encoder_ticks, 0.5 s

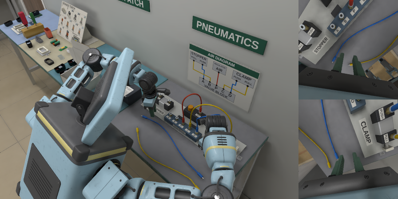R joints 143 63 -102 106 101 -91 -37, 499 -342 101, 1 3 -100, 98 -18 0, 27. L joints 149 15 -105 96 113 -76 17, 488 11 122, 2 -7 -100, -85 -52 2, 27. Torso joints 304. Base. Camera -73 -647 1035, 46 56 -69, 73 -68 -7
3676,2761,883,3255,3194,1013,1629,27,3742,2223,851,3143,3339,1182,2240,27,304,0,0,2048

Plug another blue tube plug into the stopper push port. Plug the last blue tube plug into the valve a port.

3688,2691,835,3385,3123,920,1793,27,3716,2137,797,3020,3359,1019,2060,27,303,0,0,2048
